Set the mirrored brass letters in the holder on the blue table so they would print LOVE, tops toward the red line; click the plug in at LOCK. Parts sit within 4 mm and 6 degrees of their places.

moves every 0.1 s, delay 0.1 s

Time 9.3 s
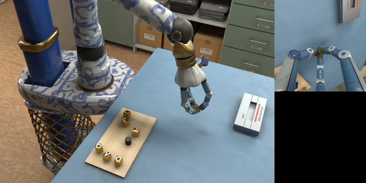C541 R548664423528593477524470408019t500483646i514508646m484509646e459581471

R558502517511521495500
R557503516511521497500e543523474
R558504517511522498500e548531473
R558505517510522500500e553540475
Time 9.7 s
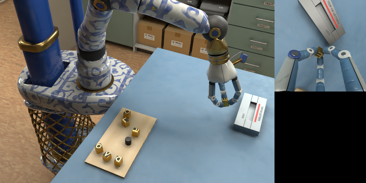C541 R573664431528595484491486401018t500483646i514507646m484509646e475589460

R555506515508520502500i491496496m511493494e557545482
R548508512507518503500e556545492
R535510509505514503500e546537502
R523510506502509503500e532528506
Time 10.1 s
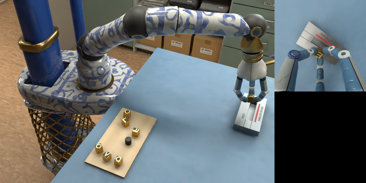C541 R595667438520598490463498407018t500483646i514507646m484509646e500608452

R512506503501505501500
R504503501500501500500i490497496
hold
hold
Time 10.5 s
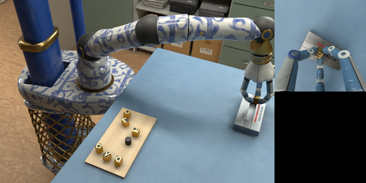C541 R599669439517598491458499409018t500483646i514507646m484509646e509616454

R498501499499497501500
R496504500499494501500
R497506500500496501500
R498507500
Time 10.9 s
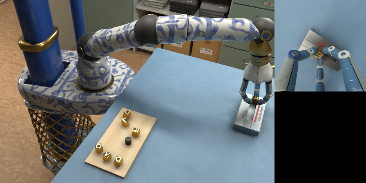C541 R598671439516598490462497407018t500483646i513508646m483509646e508616453

R500507501
R500504501
R498501501501500502500
R497500501502500504500
